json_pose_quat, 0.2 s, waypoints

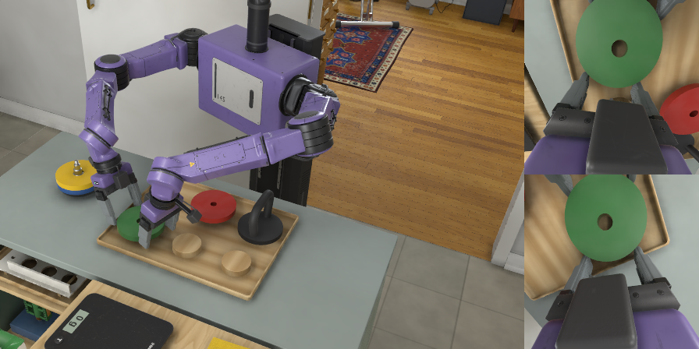R 581 44 34, -2 35 -94, 100 6 0, 77. L 575 166 36, 1 -22 -98, -100 -6 0, 78. Base. Camera 1250 1037 1040, -62 -51 -60, -67 74 6
{"right": {"position": [0.581, 0.044, 0.034], "rotation": [0.129, -0.674, -0.716, -0.123], "gripper": 0.077}, "left": {"position": [0.575, 0.166, 0.036], "rotation": [0.076, 0.723, -0.682, 0.079], "gripper": 0.078}, "base": [0.000, 0.000, 0.000]}

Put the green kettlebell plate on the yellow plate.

{"right": {"position": [0.580, 0.052, 0.034], "rotation": [0.131, -0.674, -0.716, -0.126], "gripper": 0.076}, "left": {"position": [0.575, 0.158, 0.037], "rotation": [0.077, 0.722, -0.683, 0.084], "gripper": 0.076}}
